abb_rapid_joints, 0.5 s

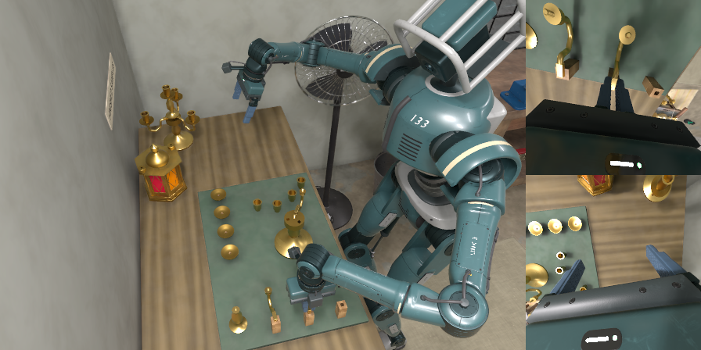R joints 68 60 -47 107 -111 103 30, 496 -338 282, 33 -8 -94, 9 -99 11, 110. L joints 66 56 -78 101 -105 85 -46, 455 283 87, 1 1 -100, -100 1 -1, 9. Torso joints 447. Base. Camera 652 745 1081, -14 -69 -72, -97 23 -3
T_ROB_R: MoveAbsJ [67.7,59.6,-47.0,107.0,-111.3,103.2,30.4], vmax, fine, tool0;
T_ROB_R: g_MoveTo 110.0;
T_ROB_L: MoveAbsJ [66.1,55.9,-78.1,100.6,-105.1,84.5,-46.2], vmax, fine, tool0;
T_ROB_L: g_MoveTo 9.2;
Set_torso [447.1];
Set_base [0.0,0.0,0.0];

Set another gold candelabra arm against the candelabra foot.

T_ROB_L: MoveAbsJ [69.7,50.7,-74.9,104.3,-103.1,92.0,-19.3], vmax, fine, tool0;
T_ROB_L: g_MoveTo 0.1;
